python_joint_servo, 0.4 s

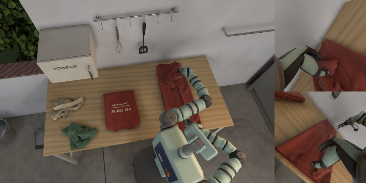R joints 97 7 -84 108 71 -68 74, 254 211 902, 0 0 -100, 23 97 0, 40, tips 12 13 105, 18 66 105, 3 66 105. L joints 96 17 116 90 -71 -50 -6, 431 632 906, -16 4 -99, -29 -96 1, 38, tips 13 -14 105, 18 -65 105, 3 -65 106. Torso joints 222. Base. Camera -269 -76 2335, 18 43 -89, 92 -38 0
right.servo_j([1.691, 0.117, -1.458, 1.892, 1.232, -1.185, 1.290])
right.gripper.move(0.040)
right.move_thumb(0.012, 0.013, 0.105)
right.move_index(0.018, 0.066, 0.105)
right.move_middle(0.003, 0.066, 0.105)
left.servo_j([1.670, 0.298, 2.027, 1.563, -1.244, -0.876, -0.113])
left.gripper.move(0.038)
left.move_thumb(0.013, -0.014, 0.105)
left.move_index(0.018, -0.065, 0.105)
left.move_middle(0.003, -0.065, 0.106)
torso.move(0.222)
base.move(0.000, 0.000, 0.000)

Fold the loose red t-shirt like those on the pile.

right.servo_j([1.690, 0.119, -1.458, 1.894, 1.232, -1.185, 1.290])
left.servo_j([1.621, 0.392, 2.144, 1.545, -0.858, -0.872, -0.468])
left.gripper.move(0.051)
left.move_thumb(0.013, -0.007, 0.105)
left.move_index(0.018, -0.071, 0.105)
left.move_middle(0.003, -0.071, 0.106)
